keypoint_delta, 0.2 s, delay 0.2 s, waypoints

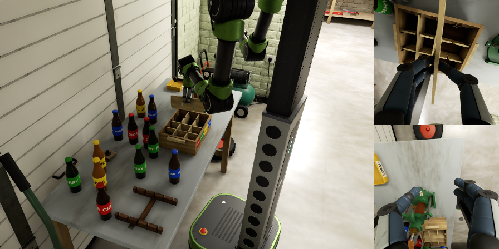R 260 797 1899, 0 100 0, 95 0 -32, 68, tips 0 -43 145, 12 42 147, -12 42 147. L 22 813 1422, -3 100 -9, 24 9 97, 0, tips 0 9 144, 12 -8 146, -12 -7 146. Base. Camera 1040, 1 56 83, 100 -2 0

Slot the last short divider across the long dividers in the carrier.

R500500499495499501504500500t500500500i500500500m500500500 L519557536502500502498500503t500478488i500519490m500520490 B500500500
